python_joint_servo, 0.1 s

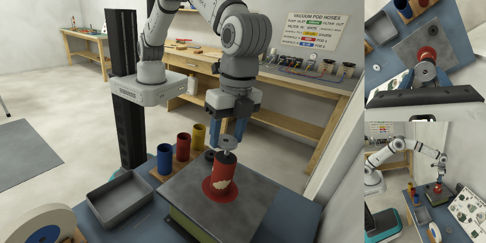R joints 30 47 65 0 67 0, 650 -338 288, 1 0 -100, 50 87 0, 56. Torso joints 582. Base. Camera 791 -710 549, -51 70 -50, 79 61 5
arm.servo_j([0.522, 0.828, 1.127, 0.002, 1.176, -0.001])
arm.gripper.move(0.056)
torso.move(0.582)
base.move(0.000, 0.000, 0.000)

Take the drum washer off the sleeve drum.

arm.servo_j([0.582, 0.787, 1.188, 0.001, 1.158, 0.003])
arm.gripper.move(0.046)
